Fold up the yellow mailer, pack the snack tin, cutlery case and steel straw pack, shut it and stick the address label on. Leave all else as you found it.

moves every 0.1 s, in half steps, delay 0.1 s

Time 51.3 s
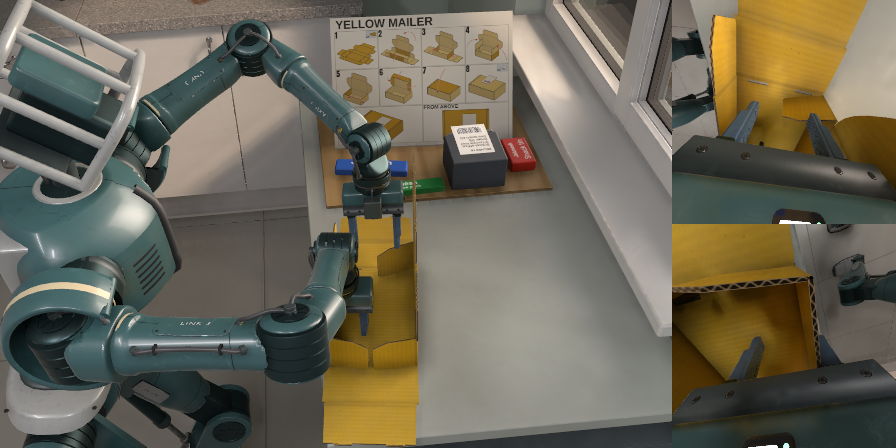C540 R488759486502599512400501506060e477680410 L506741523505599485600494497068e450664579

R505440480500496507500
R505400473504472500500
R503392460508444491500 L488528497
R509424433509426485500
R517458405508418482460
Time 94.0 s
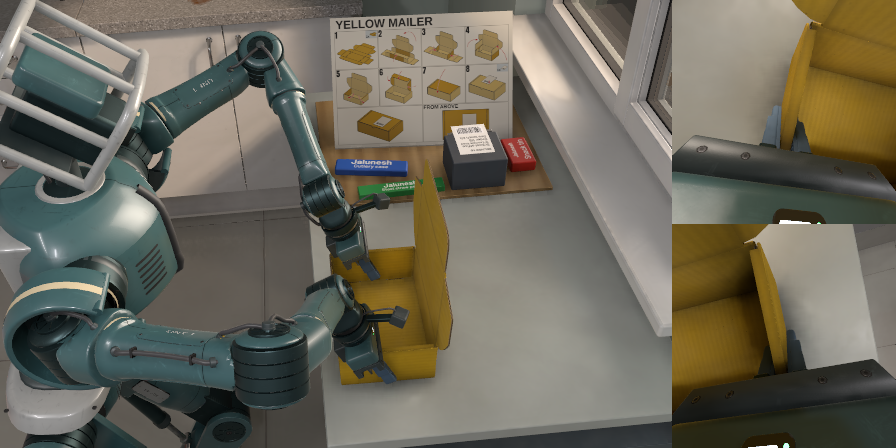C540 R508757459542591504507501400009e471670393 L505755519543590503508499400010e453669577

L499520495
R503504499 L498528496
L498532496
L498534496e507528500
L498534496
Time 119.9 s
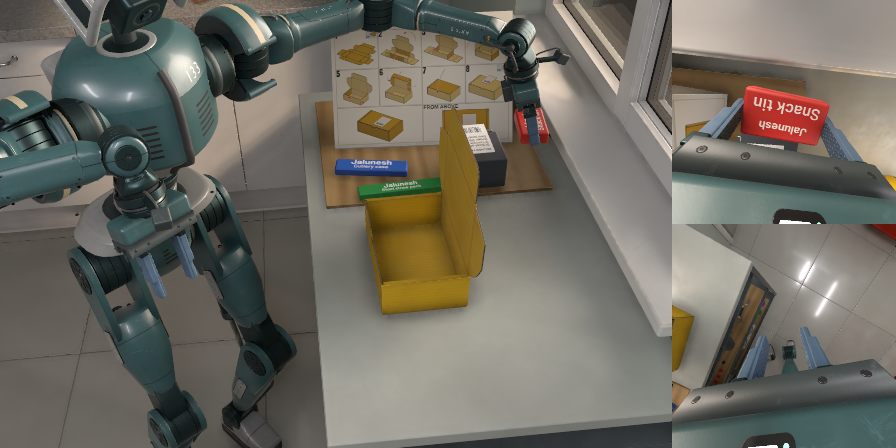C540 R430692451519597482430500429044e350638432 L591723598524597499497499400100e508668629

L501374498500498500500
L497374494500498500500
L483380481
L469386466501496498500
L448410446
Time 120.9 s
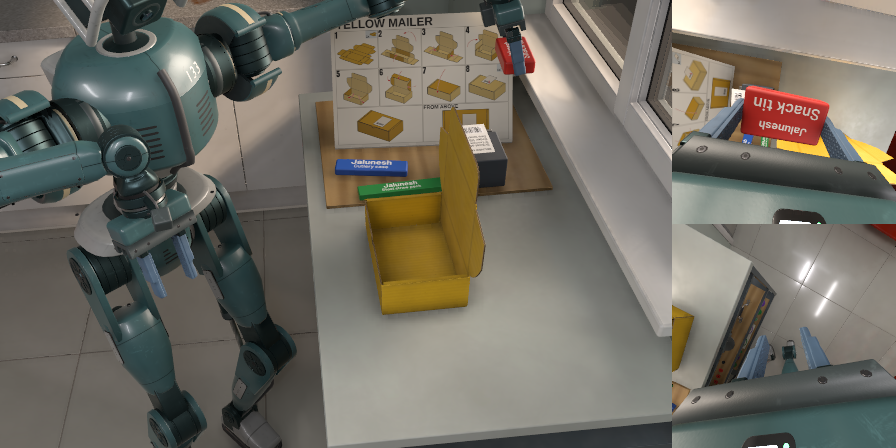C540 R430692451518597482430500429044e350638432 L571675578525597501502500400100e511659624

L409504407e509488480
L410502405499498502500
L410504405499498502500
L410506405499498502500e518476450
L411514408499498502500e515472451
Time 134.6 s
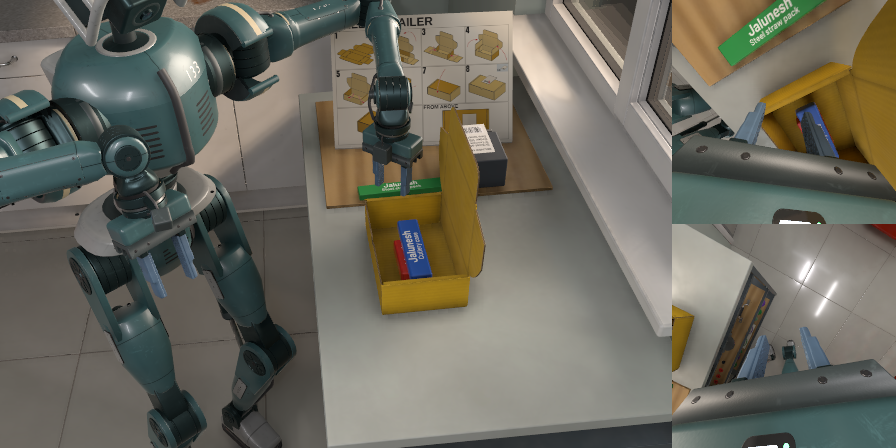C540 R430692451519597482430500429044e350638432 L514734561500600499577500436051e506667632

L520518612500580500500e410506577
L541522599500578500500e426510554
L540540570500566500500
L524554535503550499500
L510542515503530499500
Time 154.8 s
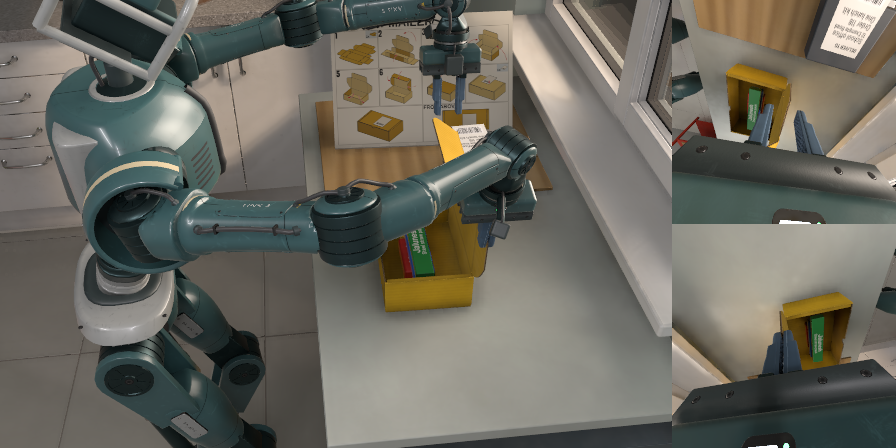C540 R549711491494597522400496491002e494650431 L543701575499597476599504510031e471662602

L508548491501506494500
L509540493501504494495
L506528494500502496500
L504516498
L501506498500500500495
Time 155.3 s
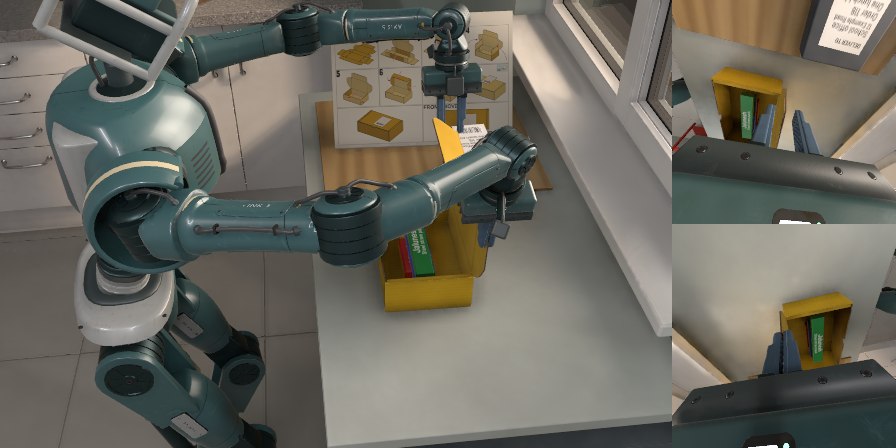C540 R549711491494597522400496491002e494650431 L544711574502597477600499507026e470668603

L501502498
L500500500500500500495
hold
L499500502500500500495
L500500500
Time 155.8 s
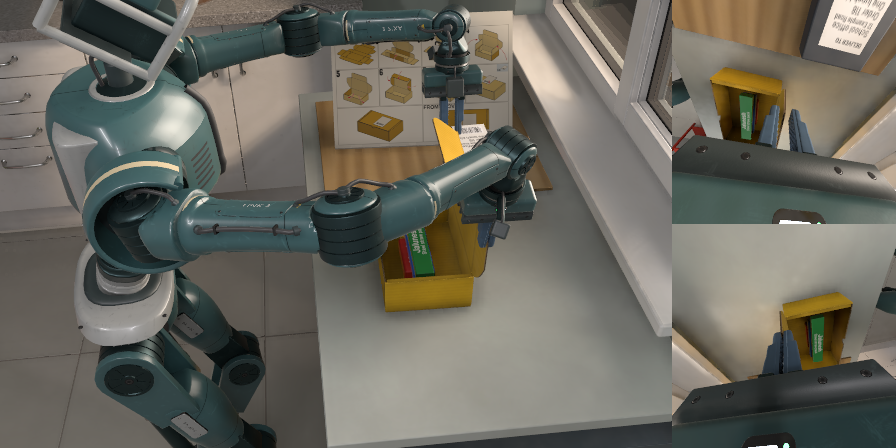C540 R549711491494597522400496491002e494650431 L545711573502597477600499506012e471668602

L500500500500500500497
hold
L500500500500500500497
hold
hold
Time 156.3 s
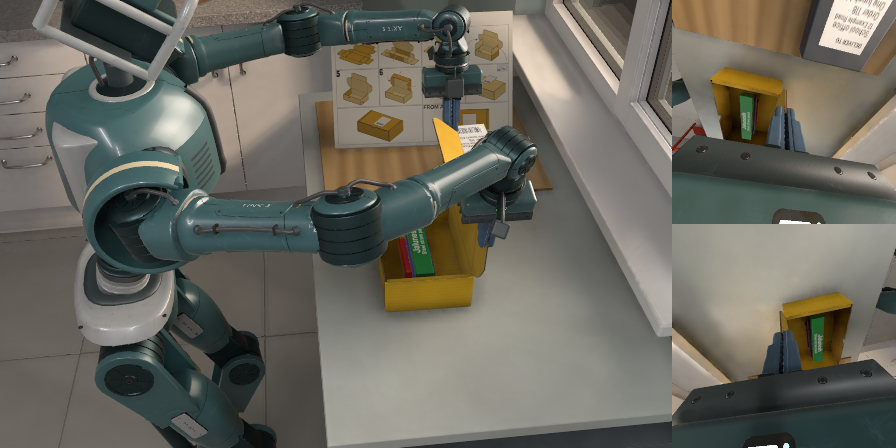C540 R549711491494597522400496491002e494650431 L544711573502597477600499506002e471668602

hold
hold
R484500504499538495500e482472475 L484500495498466499505
R465500505500576488500e470454457 L466500491499430497500
R453502512502594489500e467448462 L456502483499412495500
R454502519502594492500 L456504476496410495500
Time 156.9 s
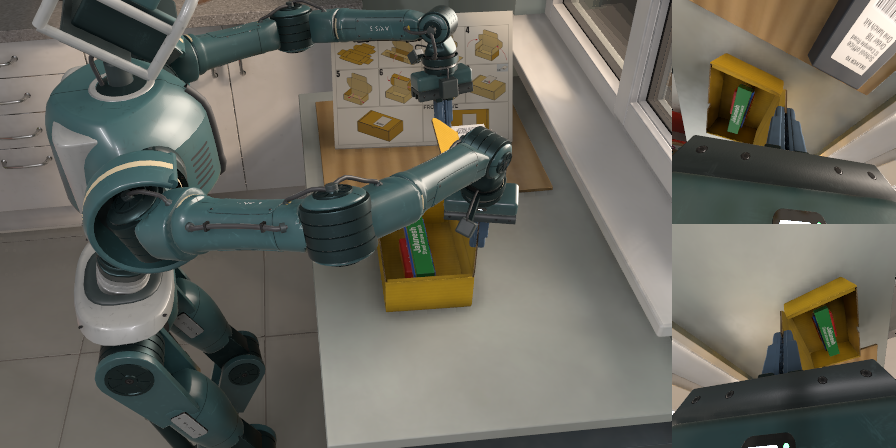C540 R543711492510597521406502534002e489643424 L539711572513597480589497545002e464670613

R460502525505590491500 L460504469496410495500
R461504530506588490500 L463506464495412492500
R464506534508584491500e500472528 L467508462493416491500
R467506536509580489500e507488532 L471508459493422489500
R471508537511574486500e513494538 L475510460492426486500
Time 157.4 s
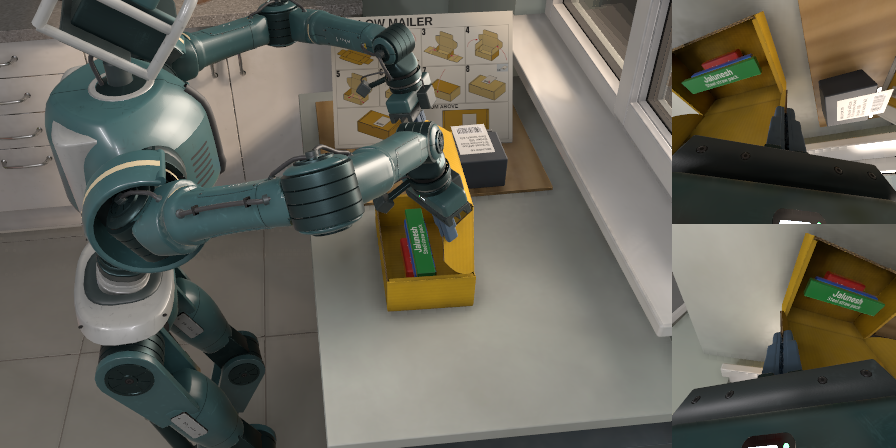C540 R534712497528595511452504588002e487634427 L530712565530595492537496593002e459671620

R476510537512568484500e517504538 L479512462489432484500
R478510533513558482500e516504540 L482512464488442481500
R480512530512548479500 L484514468489452479500
R476518521510530471500 L478520478493470473500
R470528512507512465500 L471530485497490466500
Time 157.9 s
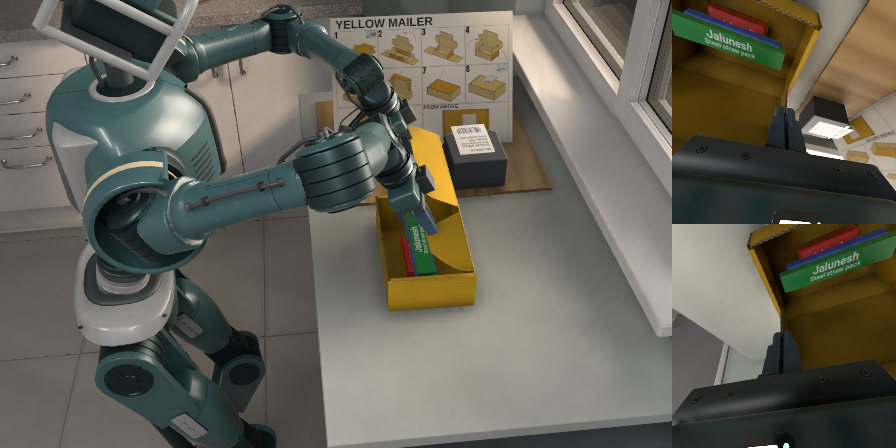C540 R527716505549587499508497600002e491634439 L524716557550587507480504598002e460675619

R466534506505500461500e517522531 L468534491502500462500
R470534503502496462500e524542530 L472534493504504463500
R476532505503496464500e526550531 L477532491502504466500
R480530507502496469500e522546541 L482530492501504470514
R486520508502498480500 L486520492501504482500
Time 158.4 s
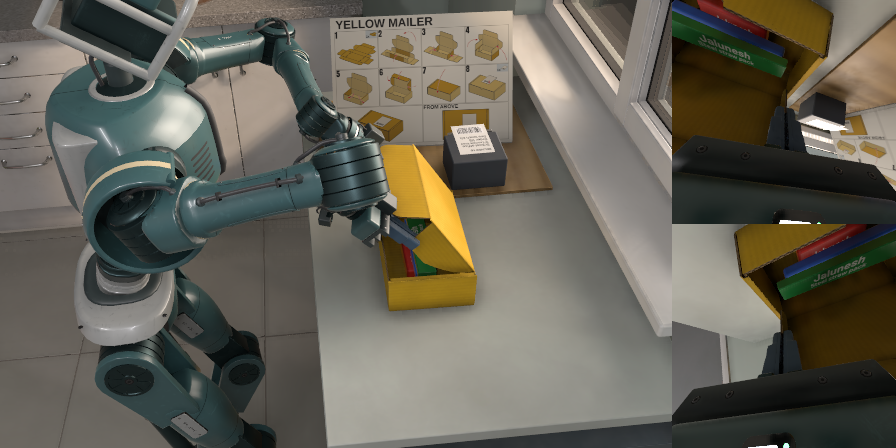C540 R521724504574568500507492599002e495640445 L518724557573567509480509598002e454683623

R494510506500498493500 L494510494501504494500
hold
R499502502500498500500
L491494499501502503500
L479484499499500506500
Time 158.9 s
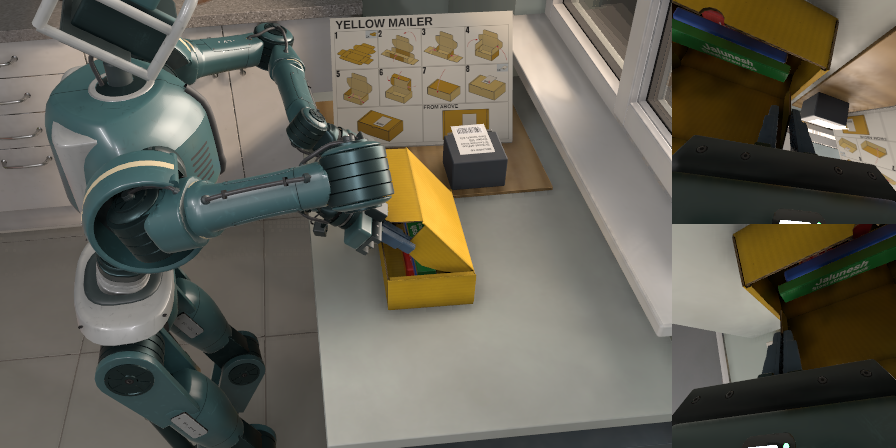C540 R519725505578563501506491599002e497644449 L517726556577563508483509598017e453686623

L470474508499500513500
L467468525499500521500e485462526
L468468542499500525500e474456531
L473470549499500530500e469458533
L483456532508522530500e474454529
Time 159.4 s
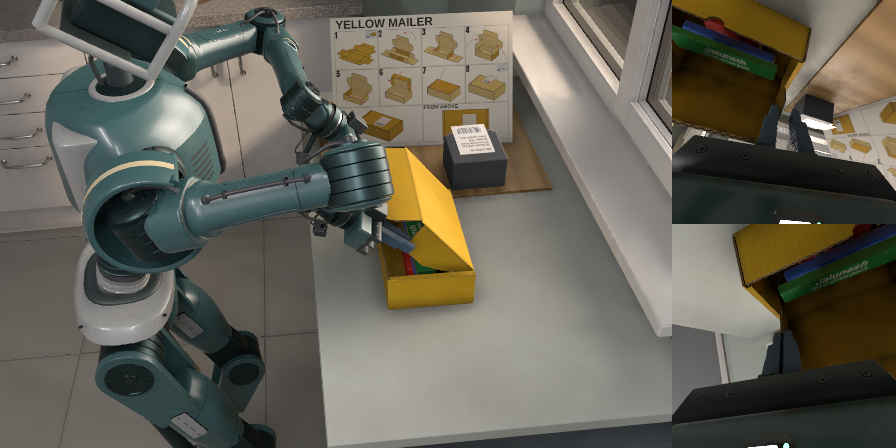C540 R519725505578563502505491599002e497644449 L509719562566575507481507598016e449679628

L492432509520552526500e486438515
L502420489527570521500
L509418480529574522500
L518426466529576522500
L526440453527576521516
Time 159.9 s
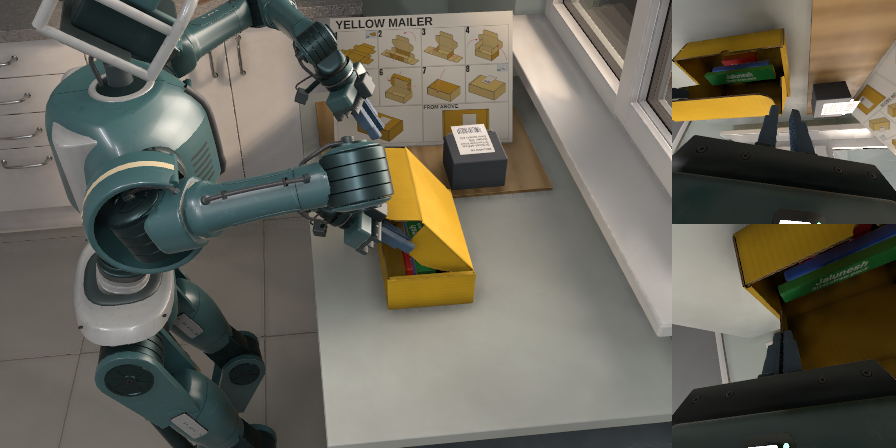C540 R519725505578563501505491599002e497644449 L509698560546589494539486591016e449662629

L536462440528576519500
L542482432528576519500
L545502431530576520500
L544518433530576520500
L533536448527572518500
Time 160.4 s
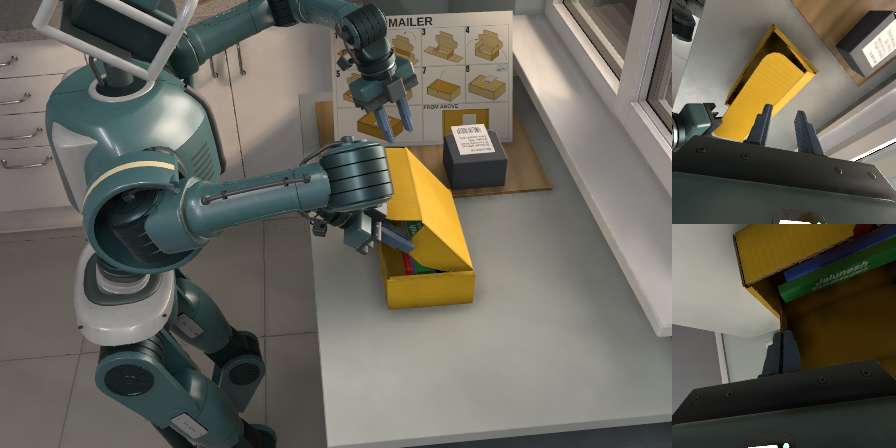C540 R519725505578563501505491599002e497644449 L520694543523597495590481540032e467656608

L519548467523564516500
L510542487516544512500
L506522494507520504500
hold
hold
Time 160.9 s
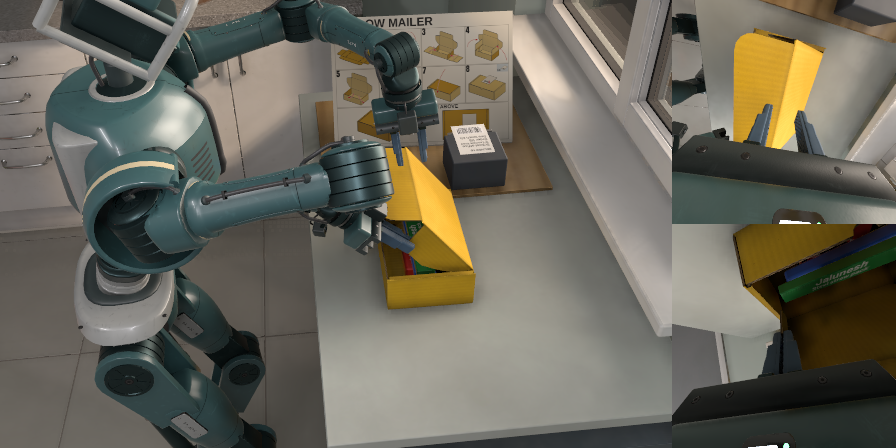C540 R519725505578563502505491599002e497644449 L522702538514599500599486506032e472658599

hold
L501510505
L502522508
L503528511
R502500501500500500514 L503524511
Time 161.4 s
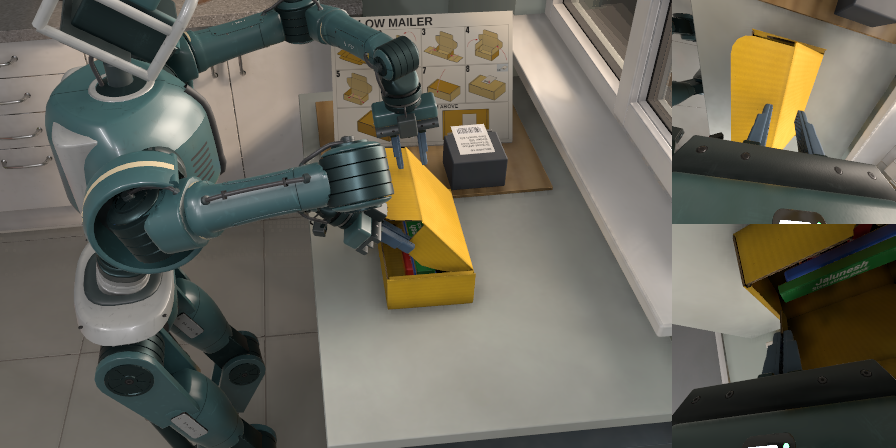C540 R519725505578563502505491599002e497644449 L523706539514599500599486506032e471660600

L502514508
hold
L500502500
R497500501
R488492500500500504500
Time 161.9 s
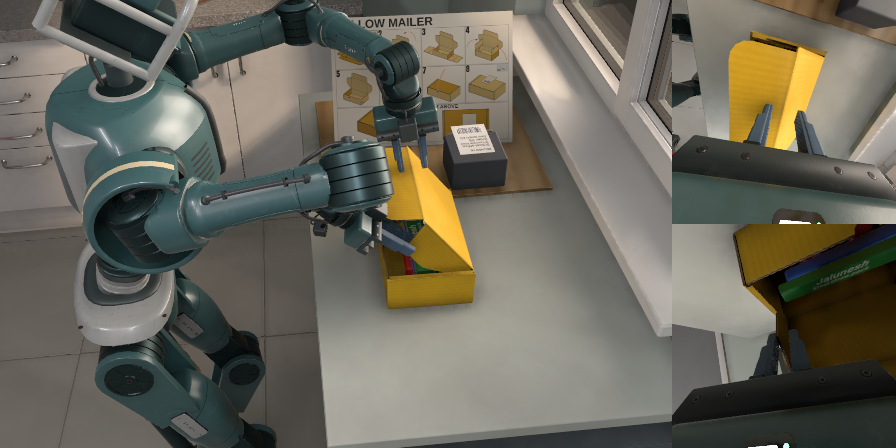C540 R519725505578563501505491599016e497644449 L523707540514599500599486506032e471661601

R476482497499500509500
R470472484498500515500
R469466466498500522500 L498502499
R475468452498502527500e467460422 L491512499
R488474446498500531500e460466411 L482524499
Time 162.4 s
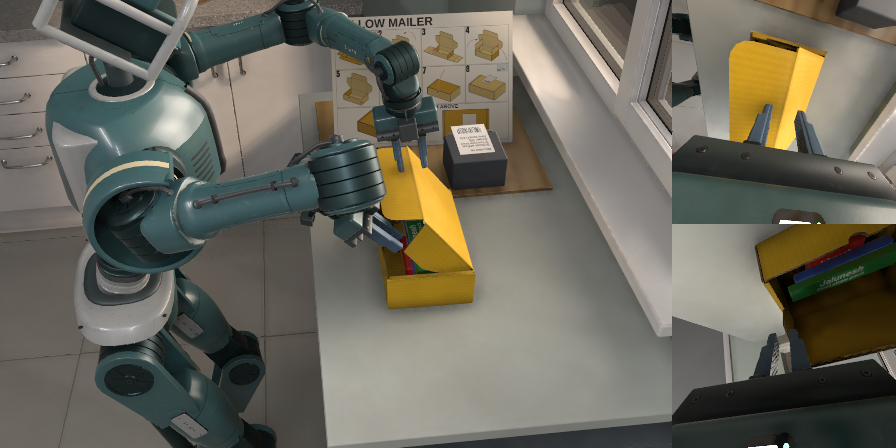C540 R513719500569573501506493600016e494639442 L523707540514599500599486506032e471661601

R531488444500498532500e460506390 L478528498
R577504436501496531500e464540388 L478528498
R603514436502494529500e472556409 L480528498
R609512446502492529540e486542450 L482528499
R611510470499492530540 L482530499
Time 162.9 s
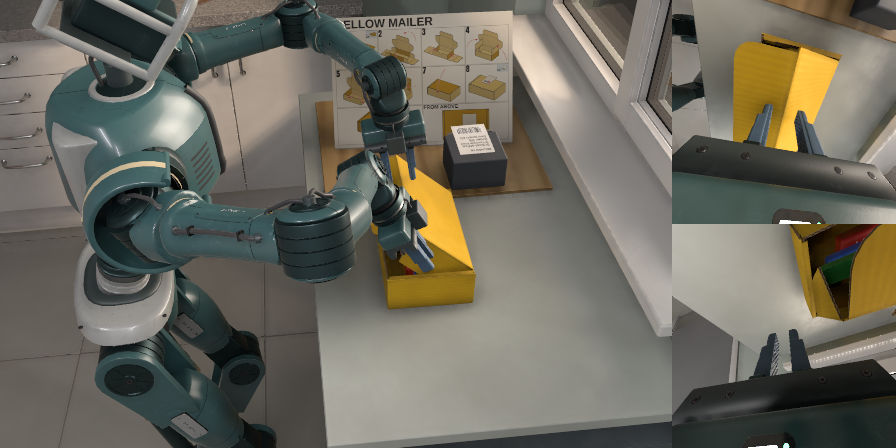C540 R528718485546589503505494600016e485642416 L517714540514599500599486506032e470664604

R613508497500492528540 L482530499499500502521
R603508538500492528540 L484524500
R583512572500494528540 L484518500501500498531
R550520604500492528540 L484516500500500488500
R525528619500492528540 L487516499501500479500
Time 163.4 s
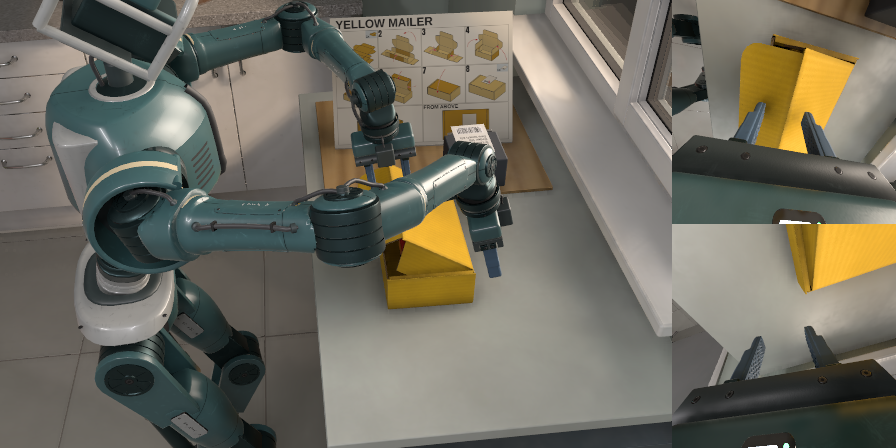C540 R555722496518598507499493600065e496651437 L512721540517599501598483506061e468667606

R503536625501492526539 L489512498500500484500
R490542622501494526500 L494506499
R486550594500494523500 L497502501
R487558569501496522500
R489560549501496517500
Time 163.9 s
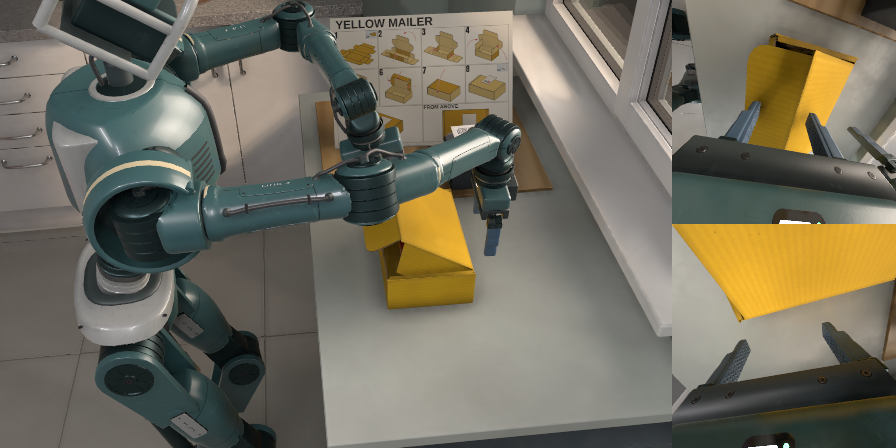C540 R553733523494600508495492600104e500666470 L511722540524597501597476506065e467668608

R488564532501498510500
R492560514500500504500
R499540502
R499518502
hold
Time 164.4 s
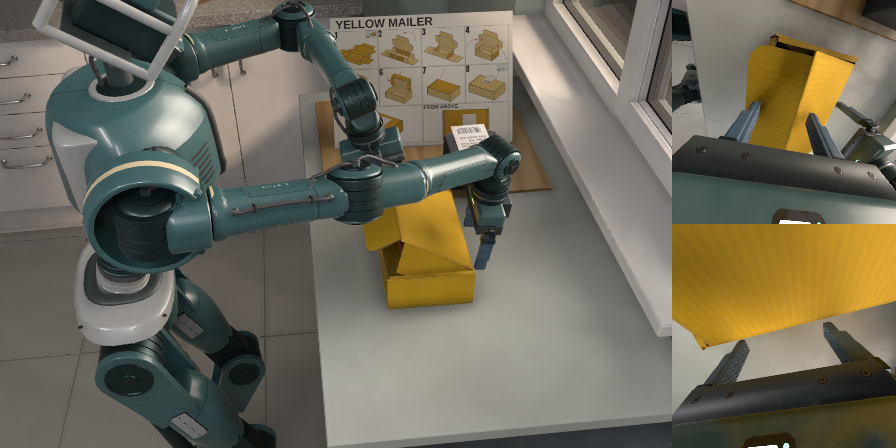C540 R551746527489599508495491599104e496676482 L511722540524597501597476506065e467668608

hold
hold
hold
R496498502500498500500
R488496505 L503502499501500498500
R491498504500498500500 L507508500500498484500
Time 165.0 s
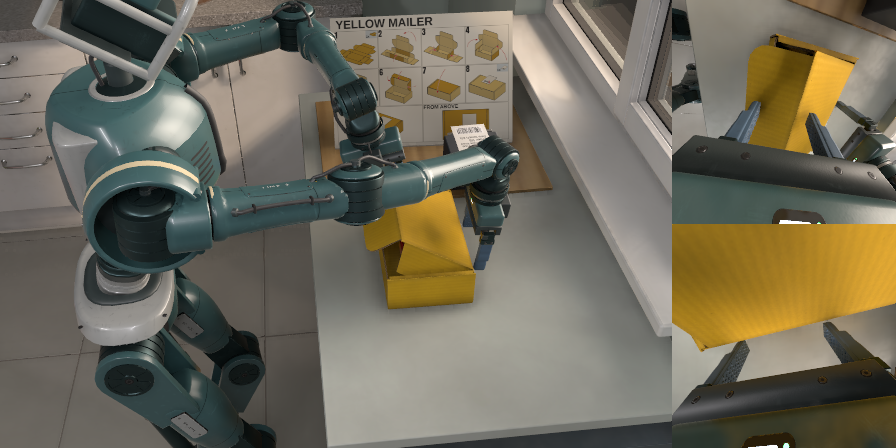C540 R550746528489599508494492599104e496676481 L511722540524597501597476506065e467668608

L513514501501498470500
L517518503501498475500
L521520503
L524522503501500503500
L521518501500500512500
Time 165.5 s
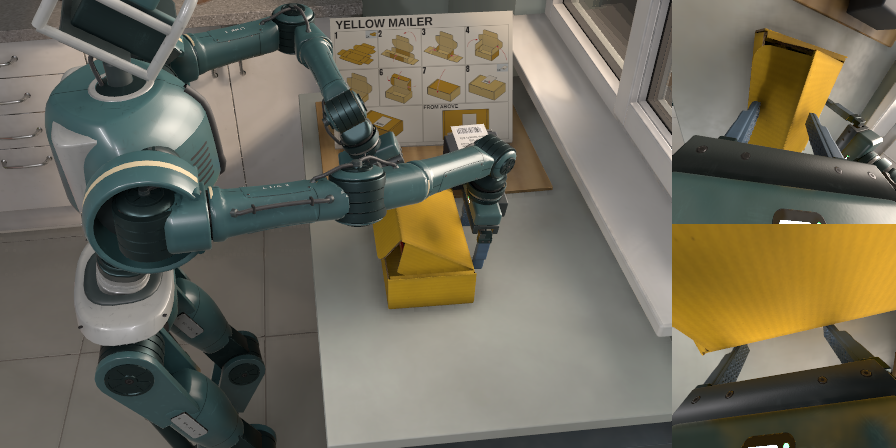C540 R549745528489599508493492599104e497675479 L515727540537593502593463507065e467670609

L515512502
L511506502
L506504501
hold
hold
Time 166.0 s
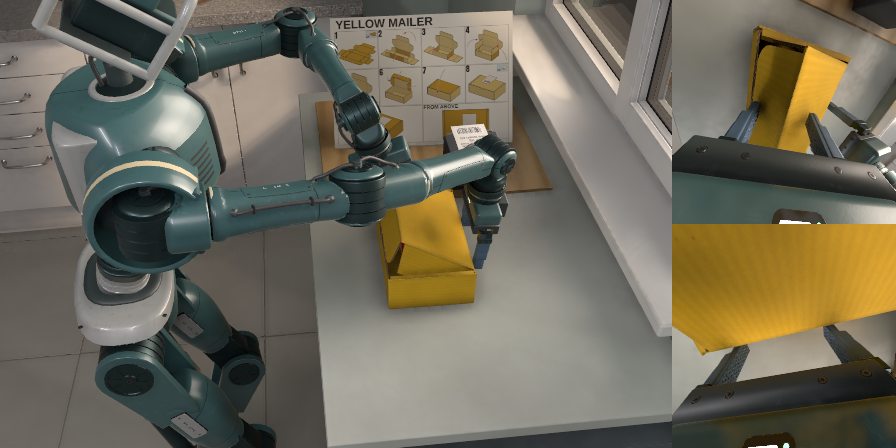C540 R550745528489599508494492599104e497675479 L517728540533594502594467508065e468671608

L512508500500502507500
R498500499 L520512502500502512500
L515516502500502504500
L503518502500500493500
L497518501501500491500
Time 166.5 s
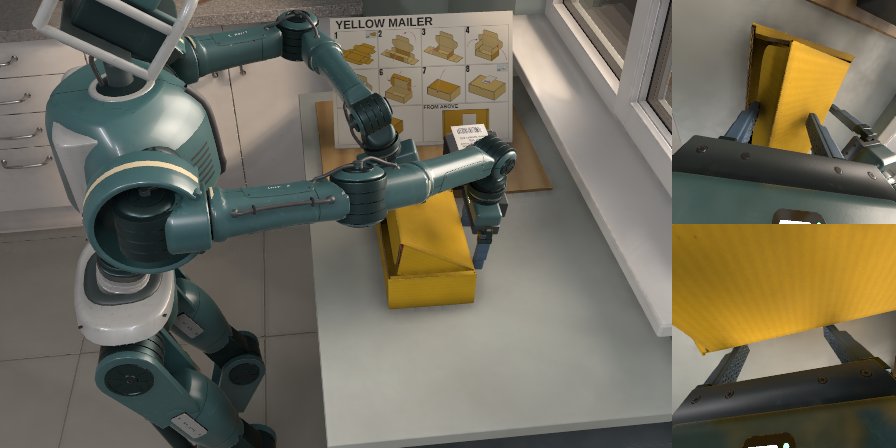C540 R549745528489599508494492599104e497675479 L519731540530595501595470507065e468672606

L497514501
L499512502501500498497
L499512502500500500508
hold
L499508502499500502490
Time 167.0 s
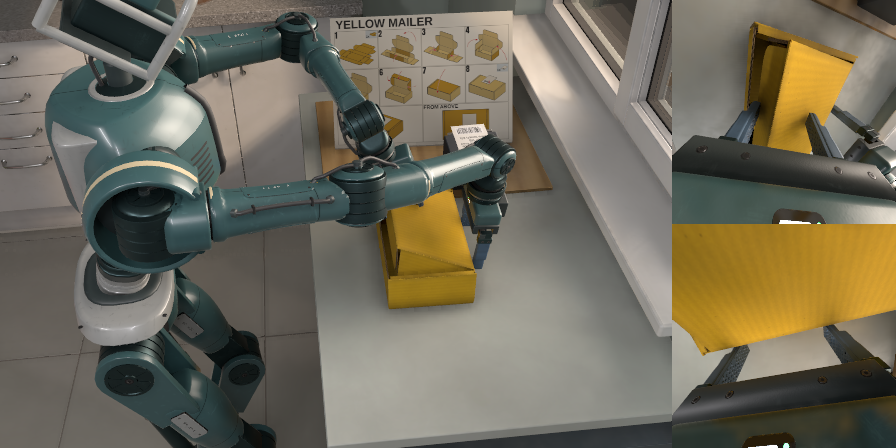C540 R549745528489599508494492599104e497675479 L519732540533594502594467507065e468673607

hold
hold
L496506500501500503508
hold
hold
